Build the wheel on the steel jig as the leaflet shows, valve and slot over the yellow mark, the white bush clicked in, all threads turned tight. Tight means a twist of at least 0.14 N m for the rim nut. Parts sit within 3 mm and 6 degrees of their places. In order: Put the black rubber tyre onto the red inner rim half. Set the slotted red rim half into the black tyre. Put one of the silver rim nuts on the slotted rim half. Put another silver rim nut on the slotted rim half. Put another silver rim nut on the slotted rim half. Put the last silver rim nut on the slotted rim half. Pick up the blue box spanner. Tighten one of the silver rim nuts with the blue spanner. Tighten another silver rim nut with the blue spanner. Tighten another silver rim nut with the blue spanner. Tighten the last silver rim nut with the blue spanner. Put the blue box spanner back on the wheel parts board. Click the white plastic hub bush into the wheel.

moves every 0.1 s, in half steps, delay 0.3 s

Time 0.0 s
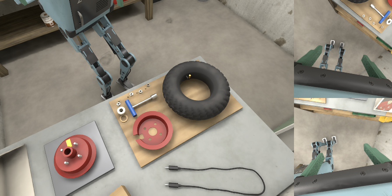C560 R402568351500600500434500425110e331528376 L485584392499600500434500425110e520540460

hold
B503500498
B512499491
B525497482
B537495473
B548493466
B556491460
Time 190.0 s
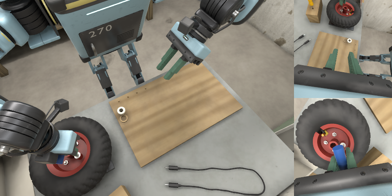C560 R440626274500600499597500475017e367582295 L507601324440573468452499588030e589580399

R500500502502616500500e500498500
R500500500502616500500
R500500500502616500500
R500500500500618500500e500498500
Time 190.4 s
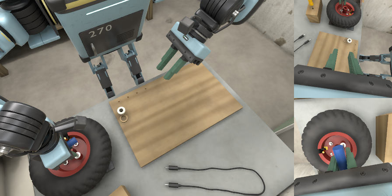C560 R440626274499600499543500410017e367581295 L507601324440573468452499588030e589580399

R500500502500616500500
R500500502500616500500
R500500500502618500500e498496500
R500500500502618498500
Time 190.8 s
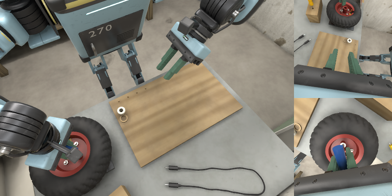C560 R440626274499600500460499409017e367581295 L507601324440573468452499588030e589580399

R498500502500616500500
R500500502500616500500
R500500500502616500500e500496500
R500500500502616500500
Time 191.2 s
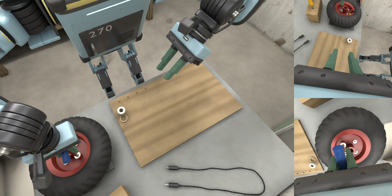C560 R440626274499600500404499472017e367581295 L507601324440573468452499588030e589581399

R500500500500616500500
R500500502500618500500
R500500500500618500500e496496502
R500500500500608500500
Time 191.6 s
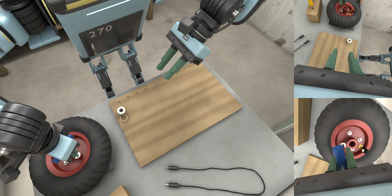C560 R440626274499600501416499554017e367581295 L507601324440573468452499588030e589580399

R500500500500568500500
R500500500500526500500
hold
hold
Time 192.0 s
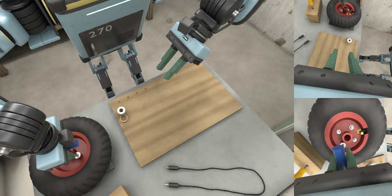C560 R440626274499600500481500598017e367580295 L507601325440573468452499588030e589580399

R500500500500500500540
R500500500500500500540
R500500500500500500540
R500500500500500500533
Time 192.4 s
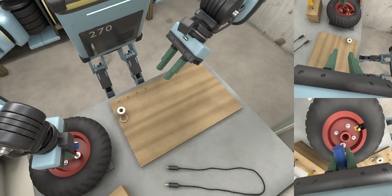C560 R440626274499600500485500599017e367581295 L507601324440573468452499588030e589580399

hold
hold
R500500500500492500532
R500500500500452500500
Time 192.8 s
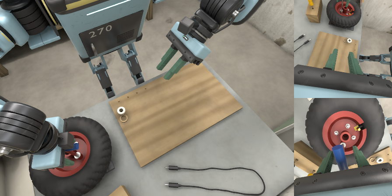C560 R440626274499600500486500599064e367581295 L507601324440573468452499588030e589580399

R500500500500408500500e500498500
R500500500500388500500
R500500500500384500500
R500502500500384500500
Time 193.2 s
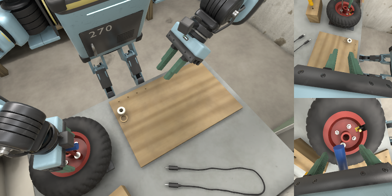C560 R440626274499600500463499593096e367581295 L507601324440573468452499588030e589580399

R500500500500384500500e500496500
R500500500500382500500
R500498500500382500500
R500500500500384500500
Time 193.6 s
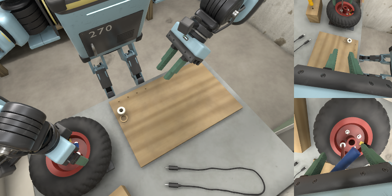C560 R440626274499600501405499532096e367581295 L507601324440573468452499588030e589580399

R500500500498384500500e500498500
R500500500498384500500
R500500500500384500500
R500500500500384500500
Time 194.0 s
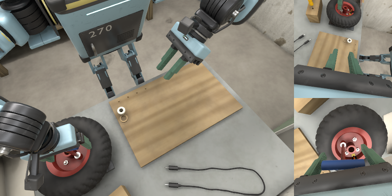C560 R440626274499600501414499448096e367581295 L507601324440573468452499588030e589580399

R500500500500384500500e500498500
R498500500500382500500
R500500500498384500500
R500500500498384500500e502498500
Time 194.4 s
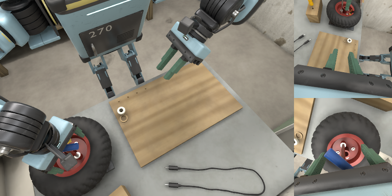C560 R440626274499600500483500401096e367582295 L507601324440573468452499588030e589581399

R500500500500384500500
R500500500500382500500
R500502500498384500500
R500500500498384500500e500496500
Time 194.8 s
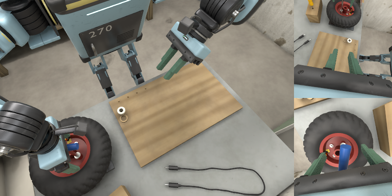C560 R440626274499600500564501423096e367581295 L507601325440573468452500588030e589580399

R500500500500384500500
R500500500500384500500
R500500500500384500500
R500500500498384500500e500498500
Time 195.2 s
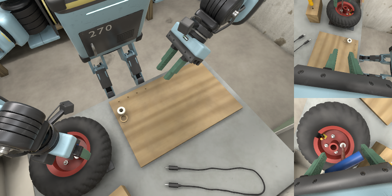C560 R440626274499600500600501499096e367582295 L507601324440573468452499588030e589580399

R500500500498392500460
R500500500500432500460
R500500500500474500460
R500500500500496500460
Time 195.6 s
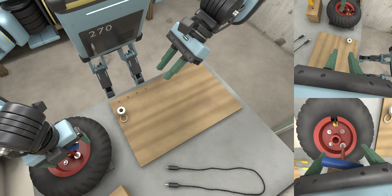C560 R440626274499600500566500575096e367582295 L507601324440573468452499588030e589580399

R500500500500500500460
R500500500500500500460
R500500500500500500462
hold
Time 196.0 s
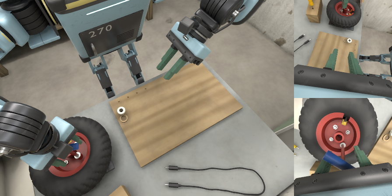C560 R440626274499600500549500587045e367582295 L507601324440573468452499588030e589580399

hold
hold
R500500500500508500500
R500500500500548500500
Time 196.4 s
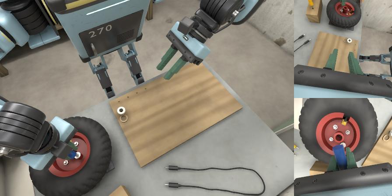C560 R440626274499600500549500587017e367582295 L507601324440573468452499588030e589580399

R500500500500592500500e500496500
R500500500500612500500
R500500500500616500500
R500500500502616500500e500496500
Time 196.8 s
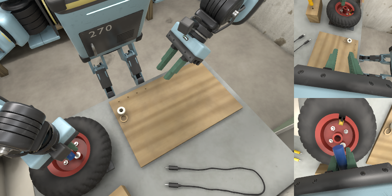C560 R440626274499600500576500565017e367582295 L507601324440573468452499588030e589580399

R500500500502618500500
R500500502500618500500
R500500502500618500500
R500500502502616500500e500496500
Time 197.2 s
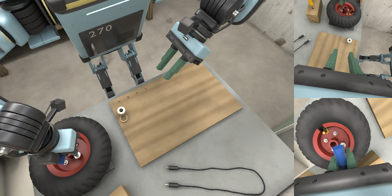C560 R440626274499600500599501485017e367581295 L507601324440573468452499588030e589580399

R500500500502616500500
R500500500502616500500
R500500500500618500500
R500500500500618500500e500496500
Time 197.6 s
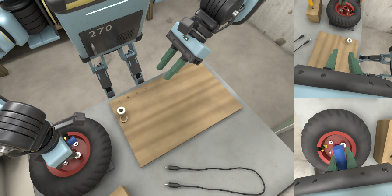C560 R440626274499600500553500415017e367581295 L507601324440573468452499588030e589580399

R500500500500616500500
R500500500502616500500
R500500502502616500500e500496500
R500500502500618500500
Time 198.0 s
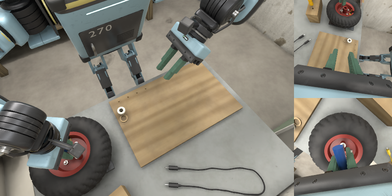C560 R440626274499600500470499405017e367581295 L507601324440573468452499588030e589580399

R500500502500618500500
R500500500502616500500
R500500500502616498500e500496500
R500500502500618498500
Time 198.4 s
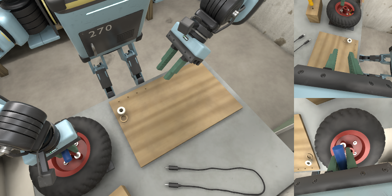C560 R440626274498600500408498461017e367581295 L507601324440573468452499588030e589580399

R500500502500618500500
R500500502502618500500
R500500500502616500500e500494500
R500500500502616500500
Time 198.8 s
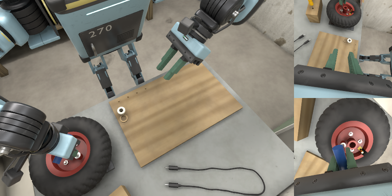C560 R440626274499600500411499545017e367581295 L507601324440573468452499588030e589580399

R500500500500608500500
R500500502500570500500
hold
hold
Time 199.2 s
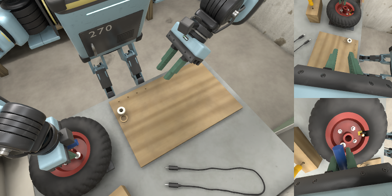C560 R440626274499600501474499597017e367581295 L507601324440573468452499588030e589580399

hold
R500500500500500500540
R500500500500500500540
R500500500500500500540
R500500500500500500531
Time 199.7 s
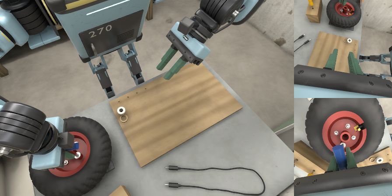C560 R440626274499600500485499599017e367581295 L507601324440573468452499588030e589580399

hold
hold
R500500500500474500532
R500500500500428500500
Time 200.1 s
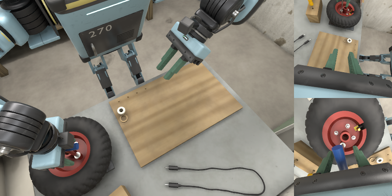C560 R440626274499600500485500599064e367581295 L507601324440573468452499588030e589580399

R500500500500394500500e500496500
R500500500500384500500
R500500500500382500500
R498500500500384500500
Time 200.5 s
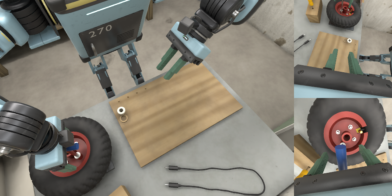C560 R440626274499600500453499588096e367581295 L507601324440573468452499588030e589580399

R500500500500382500500e500498500
R500500500500382500500
R500500500498382500500
R500500500498382500500
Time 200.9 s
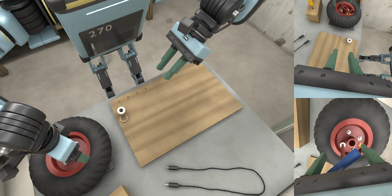C560 R439626274499600501402499521096e367581295 L507601324440573468452499588030e589580399

R500500500500382500500e500494500
R500500500500382500500
R500500500500410500460
R500500500500456502460
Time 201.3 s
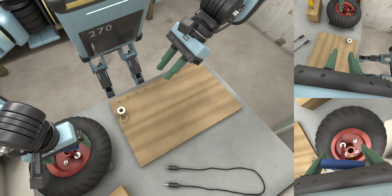C560 R440626274499600500422499438096e367581295 L507601324440573468452499588030e589580399

R500500500500488500460
R500500500500498500460
R500500500500500500460
R500500500500502500460
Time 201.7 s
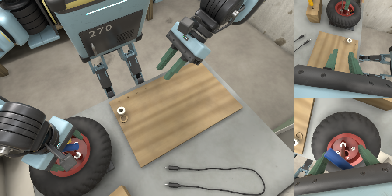C560 R440626274499600500463500407067e367581295 L507601324440573468452499588030e589580399

R500500500500502500469
hold
hold
hold
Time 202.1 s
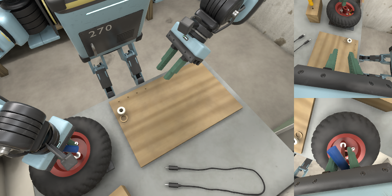C560 R440626274499600500463500407018e367581295 L507601324440573468452499588030e589580399

R500502500500522500500
R500502500500562500500
R500502500500586500500
R500502500500584500500e500496500
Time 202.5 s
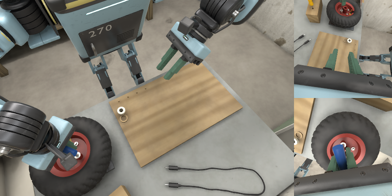C560 R440626274499600500458500409017e367581295 L507601325440573468452499588030e589580399

R500502500500572500500
R500502500500560500500
R498500500500542500500
R498500500500522500500
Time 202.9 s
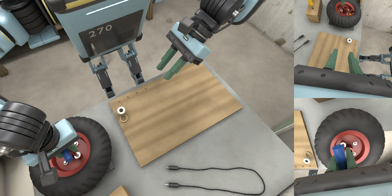C560 R440626274499600500415499447017e367581295 L507601325440573468452499588030e589580399

hold
hold
R500500500500486500500
R500500500500470500500
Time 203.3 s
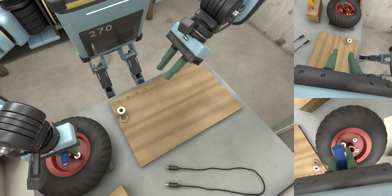C560 R440626274499600500407499463017e367581295 L507601324440573468452499588030e589580399

R500500500500474500500
hold
R500496500
R500490500
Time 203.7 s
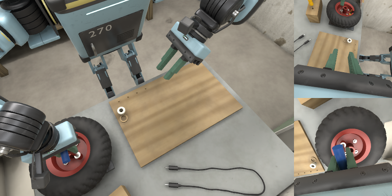C560 R439626274499600500413499450017e367581295 L507601325440573468452499588030e589580399

R500476500
R500464500
R500450500
R506440503e508470497
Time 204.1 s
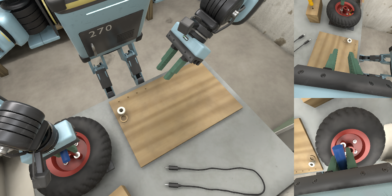C560 R439623274499600500414499449017e367581295 L507601324440573468452499588030e589580399

R524450517502500496500
R544470535507502491500
R562486552510502485500
R572494559510502481500
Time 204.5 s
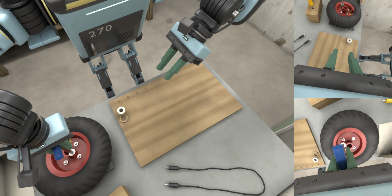C560 R442613275500600501414501450017e369576294 L507601324440573468452499588030e589580399

R575498563511502479500
R577498564511502479500
R575500561511502479500e533504490
R574500559513502477500e529508491
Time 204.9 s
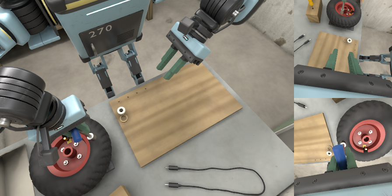C560 R456611287513599508414515452017e375577292 L507601324440573468452499588030e589580399

R572500557518500470500e513518495
R570502557521500462500e504534498
R568502554523500458500e494542501
R568502552525500457500
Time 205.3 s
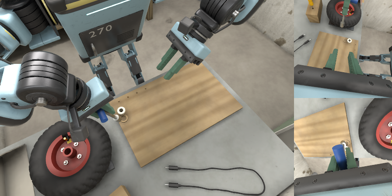C560 R472611300530594517418534455017e381579290 L507601325440573468452499588030e589580399

R566502552526500455500
R561502548521500458500
R537500529513500473500
hold
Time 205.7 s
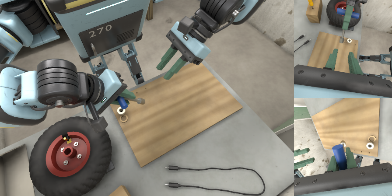C560 R487612312556576532433565464017e381589290 L507601324440573468452499588030e589580399

R502500500
hold
L496504498
L479524489
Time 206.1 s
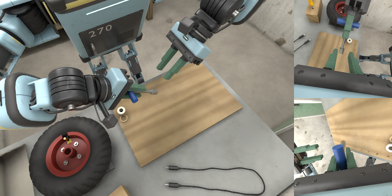C560 R492612316565567536441574468017e381593291 L507601324440573468452499588030e589580399

L462548479
L452558476
L454554476
L464544482e485514472
L473534487
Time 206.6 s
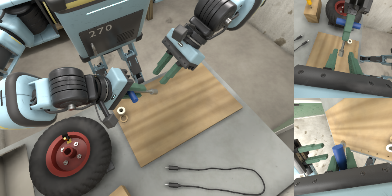C560 R492612316565567536441574468017e382593291 L502608322440574468452499588030e586584393

L485516492
hold
L500500500
L502500500498500500470
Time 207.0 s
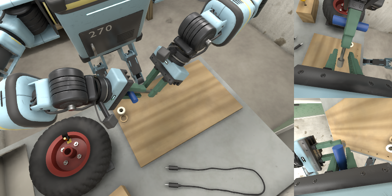C560 R492612316565567536441574468017e382594291 L495617318440574468452499588030e583587388

hold
L500500500
hold
hold
